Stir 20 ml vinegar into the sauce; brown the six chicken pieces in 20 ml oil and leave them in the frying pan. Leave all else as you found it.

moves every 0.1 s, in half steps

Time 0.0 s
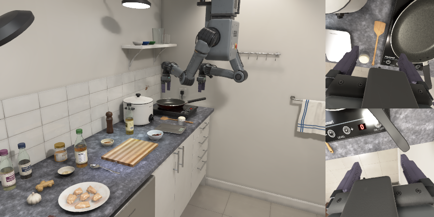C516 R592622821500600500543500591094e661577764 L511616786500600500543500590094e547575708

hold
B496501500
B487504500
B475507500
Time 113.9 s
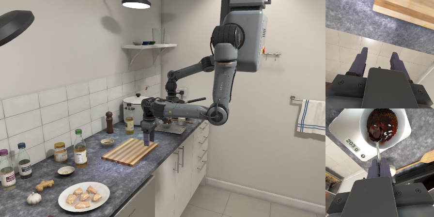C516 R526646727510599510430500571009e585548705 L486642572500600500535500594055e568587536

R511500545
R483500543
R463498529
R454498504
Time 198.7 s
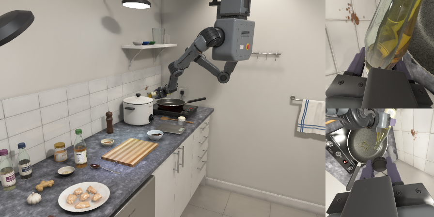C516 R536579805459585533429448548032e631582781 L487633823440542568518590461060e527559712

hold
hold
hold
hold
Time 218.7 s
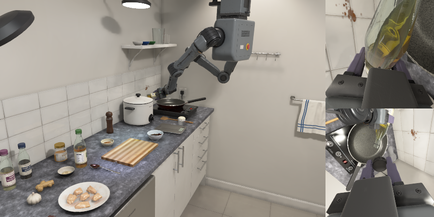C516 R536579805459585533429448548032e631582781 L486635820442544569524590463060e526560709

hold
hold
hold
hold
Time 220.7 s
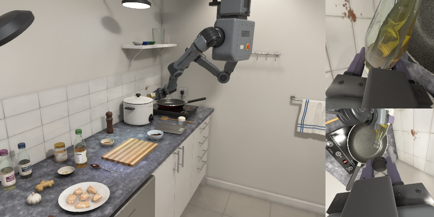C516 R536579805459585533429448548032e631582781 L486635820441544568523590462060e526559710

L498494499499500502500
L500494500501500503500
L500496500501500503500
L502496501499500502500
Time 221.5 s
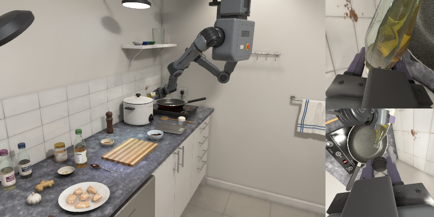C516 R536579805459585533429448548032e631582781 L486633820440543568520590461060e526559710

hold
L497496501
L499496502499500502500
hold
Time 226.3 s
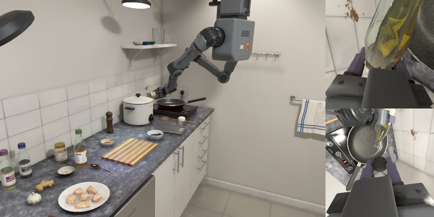C516 R536579805459585533429448548032e631582781 L486633820440542568520590461060e525559710

L502496501
L500496500501500503500
hold
L500498500
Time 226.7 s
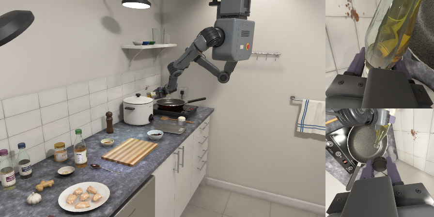C516 R536579805459585533429448548032e631582781 L486633820439541568518590461060e526559710

hold
hold
hold
hold
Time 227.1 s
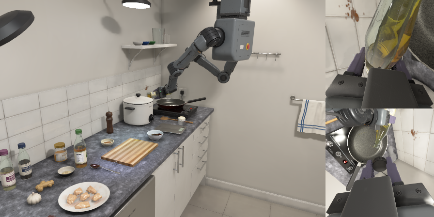C516 R536579805459585533429448548032e631582781 L486632820439541568518590461060e526559710

hold
hold
L500504500500500496500
L502510501503500490500
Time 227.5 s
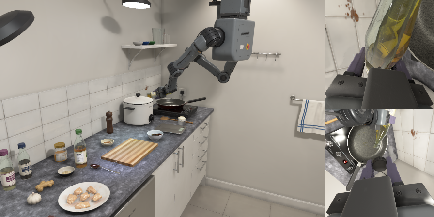C516 R536579805459585533429448548032e631582781 L486633820440542568520590461060e526559710

L503510499505500482500
L504506500506500478500
L505502503508500474500
L507500504509500473500
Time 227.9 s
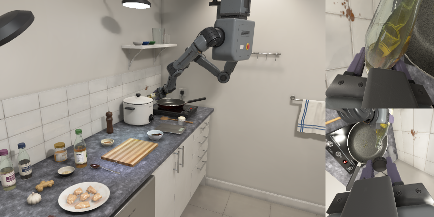C516 R536579805459585533429448548032e631582781 L487635821447548570534587465060e524559707

L506498501505500482500
hold
hold
L499498502
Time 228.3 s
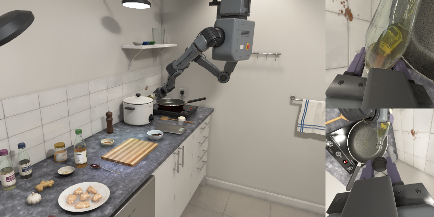C516 R536579805459585533429448548032e631582781 L488635821451551571541585467060e523559706

hold
hold
hold
L504484500503500486500
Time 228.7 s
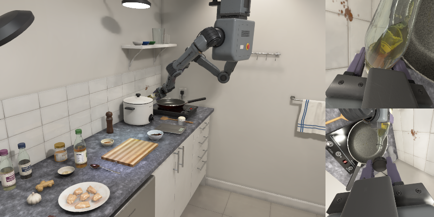C516 R536579805459585533429448548032e631582781 L488635821451551571541585467060e523559706

L511470501509500473500
L514460496512500463500
L519460483516498456500
L521470450516492459500
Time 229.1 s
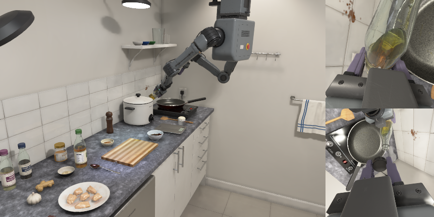C516 R536579805459585533429448548032e631582781 L490629820463556574559576473060e517558697

L521486418517486466500e479510399
L522500400517482473500e489512393
L521506397518480476500e500512394
L520508399517480478500
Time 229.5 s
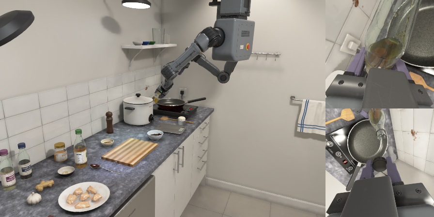C516 R536579805459585533429448548032e631582781 L495627802468555577579561490060e515560674

L519506398515482478500
L519506398515482478500
L519508398516482479500
L520508399516480479500
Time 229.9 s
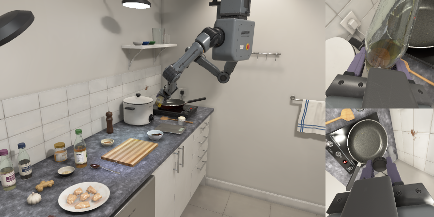C516 R536579805459585533429448548032e631582781 L500629779466551579588546508060e518560653

L520506399515480478500
L519508398515482478500e515476428
L519508398516482479500e515474433
L519508398515482478500
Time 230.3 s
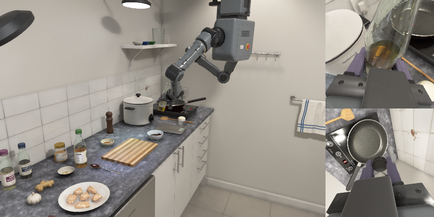C516 R536579805459585533429448548032e631582781 L504631753462548579592527528060e522555636

L519510398515482478500
L517510401516480479500
L518518407514482480500
L515540424512486484500
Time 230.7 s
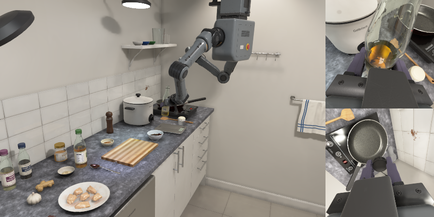C516 R536579805459585533429448548032e631582781 L509634731459546579590507543060e527550624

L508560445509490489500
L506574473
L502576492501498498500
L500558500e516538529
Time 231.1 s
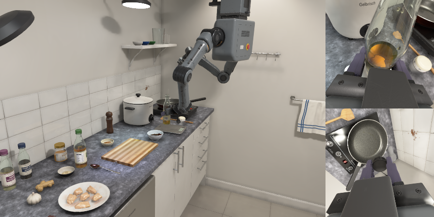C516 R536579805459585533429448548032e631582781 L510647724458544579588501547060e533557626

L500536500
L496516500
hold
hold
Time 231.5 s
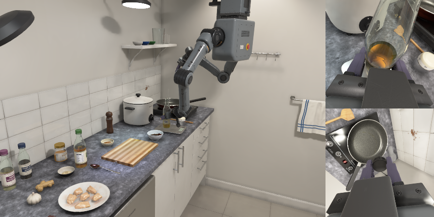C516 R536579805459585533429448548032e631582781 L510655724457545579588500547060e534561629

hold
L501498498500500500510
L500500500
hold
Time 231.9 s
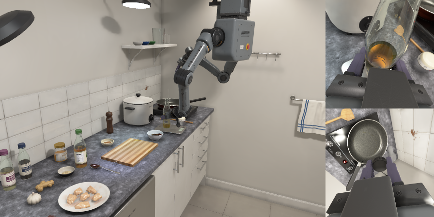C516 R536579805459585533429448548032e631582781 L510655724457545579588500547060e534561629

hold
hold
hold
hold
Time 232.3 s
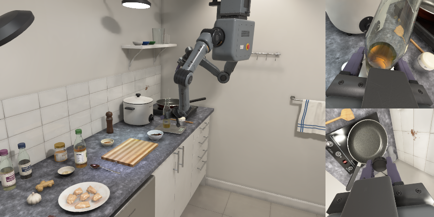C516 R536579805459585533429448548032e631582781 L510655724457545579588500548070e534561629

hold
hold
hold
L501500498
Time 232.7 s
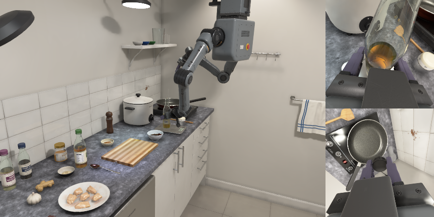C516 R536579805459585533429448548032e631582781 L510655724457545579588500547070e534561629

hold
hold
hold
hold
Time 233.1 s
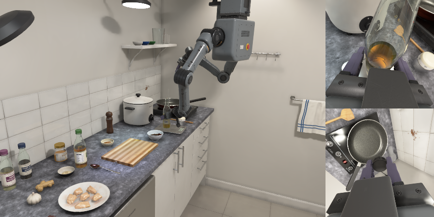C516 R536579805459585533429448548032e631582781 L510655724457545579588500547070e534560629

hold
hold
hold
hold
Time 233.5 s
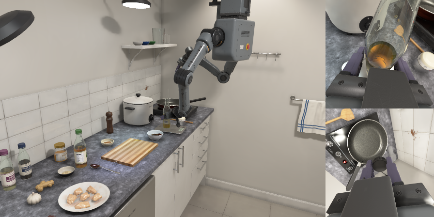C516 R536579805459585533429448548032e631582781 L510655724457545579588500547070e534560629

L500500500500500500460
L500500500500500500460
L500500500500500500460
hold
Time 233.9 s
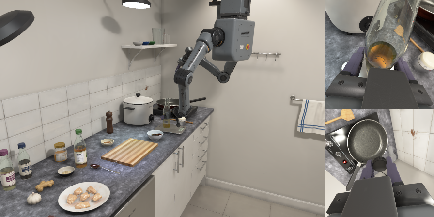C516 R536579805459585533429448548032e631582781 L510655724457545579588500547066e534560629

L500500500500500500460
L500500500500500500490
L500500500500500500490
R500500500504492498500 L502480501500500500490
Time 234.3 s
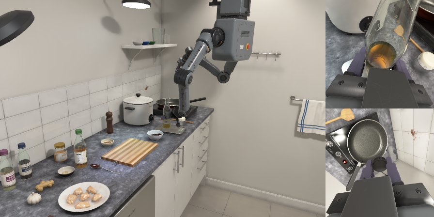C516 R536579805459585533429448548032e631582781 L510655724457545579588500548060e534561629

R501500498510482494500 L502452501
R499500497515472490500 L496424502
R499502497518464485500 L497406505501502503500
R499502497521460484500 L496406528503506506500
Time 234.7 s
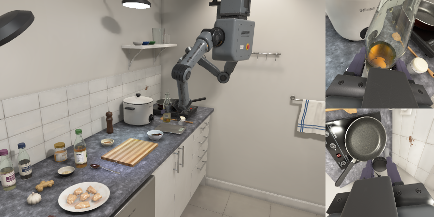C516 R536579805459585533418450527032e631582780 L510640724457545578588501547060e530551623

R499502497521460484500 L495416557507510511500
R500500500521462484500 L495436587510514515500
R499500497521462484500 L493458602511516518500e487530543
R499500497521460484500 L494472609512518520500e489540556
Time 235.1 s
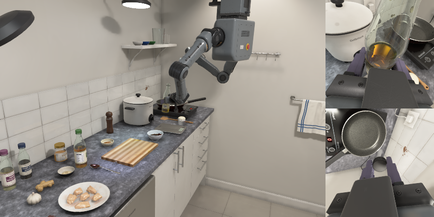C516 R536579804459585534409459493032e629582778 L509626741461536585592508539060e526552627

R500502500521460484500 L497476611511520522500e491542561
R499502497520460486500 L495476610511520522500e491538564
R499502497520460486500 L494476609512518520500e491536569
R499500497517466487500 L494476609510518519500
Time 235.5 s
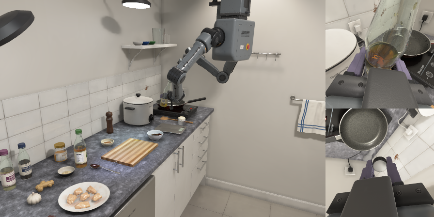C516 R536580804458584535413473459032e628582776 L508621766469523592594521526060e524560641

R501500498514472487500 L495478610510520519500
R498500499509482492500 L495476610511520522500
R500502500504494498500 L496476608511518522500
R500500500 L501480608510516519500
